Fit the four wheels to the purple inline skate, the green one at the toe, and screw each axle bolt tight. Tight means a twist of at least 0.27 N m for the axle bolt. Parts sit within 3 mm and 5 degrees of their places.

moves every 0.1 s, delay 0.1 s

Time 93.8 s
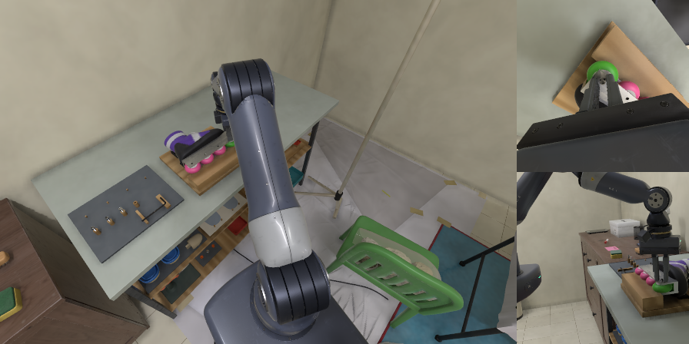C551 R471658423500600501544501410016e498565356

R500502502500444499500
R500501502500444500500
R500501502499445500500
R500502503499444500500
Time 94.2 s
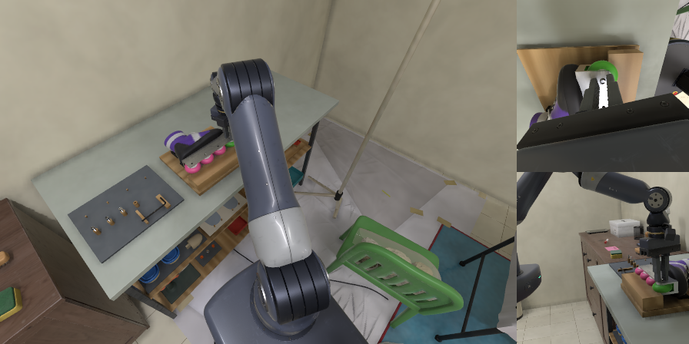C551 R471658423500600501596500472016e498564356

R500503502499444500500
R500502502500444499500
R499502502500444499500
R499501502500444500500
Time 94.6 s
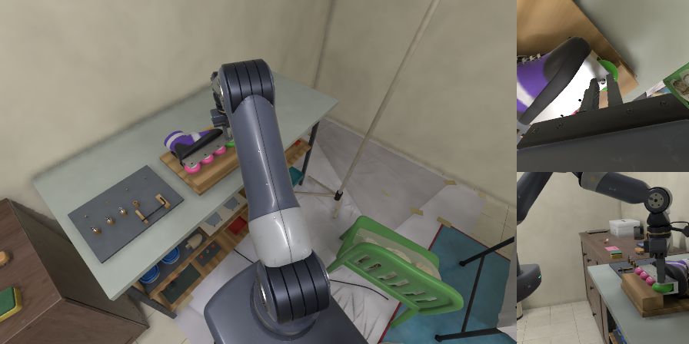C551 R471658423500600501585500553016e497565356

R500502502499444500500
R500502502499444499500
R500502503500444499500
R500501503500444500500
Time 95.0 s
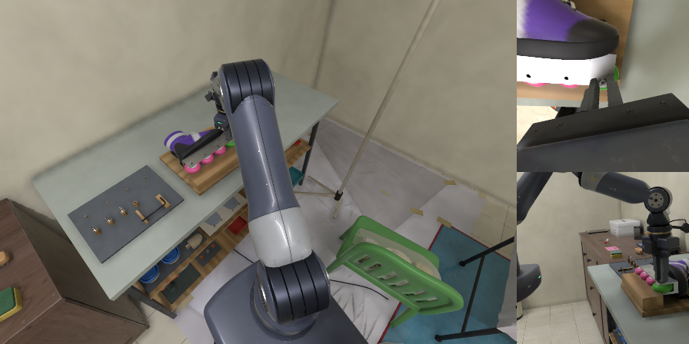C551 R471658423500600500518500598016e497565356

R500502502499444500500
R499502502499444500500
R499502502500444500500
R500501502500444500500
